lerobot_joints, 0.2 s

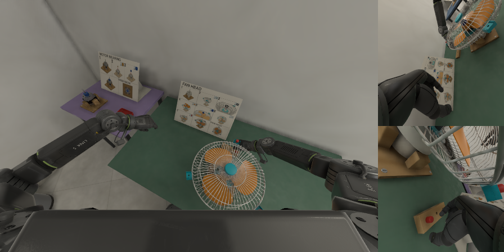R joints 39 53 -83 67 137 -26 -121, 471 -313 52, 32 -6 -95, 19 98 0, 25, tips 13 14 104, 13 67 105, 5 37 63, -8 34 55, -18 33 50. L joints 26 59 -42 114 -107 46 135, 476 188 272, 34 -2 -94, -24 96 -11, 18, tips 12 -18 104, 13 -60 105, 5 -37 62, -8 -34 55, -18 -33 50. Torso joints 868. Base. Head 0 54. Camera 126 0 788, 58 0 -81, 0 -100 0
{"right_j1.pos": 38.9, "right_j2.pos": 53.3, "right_j3.pos": -83.4, "right_j4.pos": 67.0, "right_j5.pos": 137.4, "right_j6.pos": -26.0, "right_j7.pos": -121.3, "right_grip.pos": 32, "right_thumb_x.pos": 12.6, "right_thumb_y.pos": 13.8, "right_thumb_z.pos": 104.4, "right_index_x.pos": 12.7, "right_index_y.pos": 66.9, "right_index_z.pos": 105.4, "right_middle_x.pos": 4.8, "right_middle_y.pos": 36.7, "right_middle_z.pos": 62.7, "right_ring_x.pos": -8.2, "right_ring_y.pos": 34.2, "right_ring_z.pos": 55.4, "right_little_x.pos": -18.3, "right_little_y.pos": 33.1, "right_little_z.pos": 49.6, "left_j1.pos": 26.4, "left_j2.pos": 58.9, "left_j3.pos": -42.0, "left_j4.pos": 114.1, "left_j5.pos": -106.7, "left_j6.pos": 45.9, "left_j7.pos": 135.1, "left_grip.pos": 22, "left_thumb_x.pos": 12.4, "left_thumb_y.pos": -17.9, "left_thumb_z.pos": 104.2, "left_index_x.pos": 13.1, "left_index_y.pos": -60.5, "left_index_z.pos": 105.2, "left_middle_x.pos": 5.1, "left_middle_y.pos": -36.6, "left_middle_z.pos": 62.2, "left_ring_x.pos": -8.4, "left_ring_y.pos": -34.1, "left_ring_z.pos": 55.2, "left_little_x.pos": -18.0, "left_little_y.pos": -32.8, "left_little_z.pos": 50.2, "t1.pos": 868.1, "forward.pos": 0.0, "left.pos": 0.0, "turn_left.pos": 0.0, "pan.pos": 0.1, "tilt.pos": 54.4}

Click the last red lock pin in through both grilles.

{"right_j1.pos": 38.7, "right_j2.pos": 53.6, "right_j3.pos": -83.6, "right_j4.pos": 67.6, "right_j5.pos": 137.6, "right_j6.pos": -25.7, "right_j7.pos": -121.4, "right_grip.pos": 21, "right_thumb_x.pos": 13.1, "right_thumb_y.pos": 24.3, "right_thumb_z.pos": 102.9, "right_index_x.pos": 13.2, "right_index_y.pos": 55.9, "right_index_z.pos": 103.9, "right_middle_x.pos": 4.8, "right_middle_y.pos": 36.7, "right_middle_z.pos": 61.6, "right_ring_x.pos": -8.2, "right_ring_y.pos": 34.2, "right_ring_z.pos": 54.5, "right_little_x.pos": -18.0, "right_little_y.pos": 33.1, "right_little_z.pos": 49.6, "left_j1.pos": 26.4, "left_j2.pos": 58.8, "left_j3.pos": -42.1, "left_j4.pos": 114.0, "left_j5.pos": -106.7, "left_j6.pos": 45.9, "left_j7.pos": 135.0, "left_grip.pos": 22, "left_thumb_x.pos": 12.2, "left_thumb_y.pos": -18.0, "left_thumb_z.pos": 104.2, "left_index_x.pos": 13.1, "left_index_y.pos": -60.3, "left_index_z.pos": 105.1, "left_middle_x.pos": 4.9, "left_middle_y.pos": -36.9, "left_middle_z.pos": 61.6, "left_ring_x.pos": -8.4, "left_ring_y.pos": -34.0, "left_ring_z.pos": 54.9, "left_little_x.pos": -17.9, "left_little_y.pos": -32.8, "left_little_z.pos": 50.5, "t1.pos": 868.1, "forward.pos": 0.0, "left.pos": 0.0, "turn_left.pos": 0.0, "pan.pos": 0.2, "tilt.pos": 54.4}
